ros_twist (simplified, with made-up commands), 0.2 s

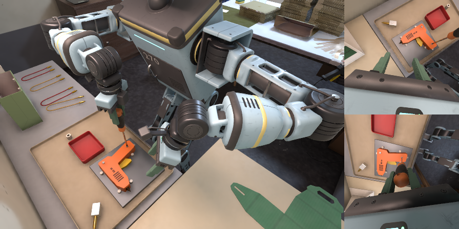R 397 101 221, 0 1 -100, -90 -44 0, 32. L 427 303 203, 35 -35 -87, -71 -71 -1, 60. Base. Camera 606 555 712, -50 -49 -71, -70 71 1

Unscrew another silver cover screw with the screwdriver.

right_twist: {linear: {x: -0.002, y: 0.003, z: 0.000}, angular: {x: 0.00, y: -0.02, z: 2.19}}
right_gripper: {position: 0.001}
left_twist: {linear: {x: 0.000, y: 0.000, z: 0.000}, angular: {x: 0.00, y: 0.00, z: 0.00}}
left_gripper: {position: 0.060}
cmd_vel: {linear: {x: 0.000, y: 0.000}, angular: {z: 0.00}}
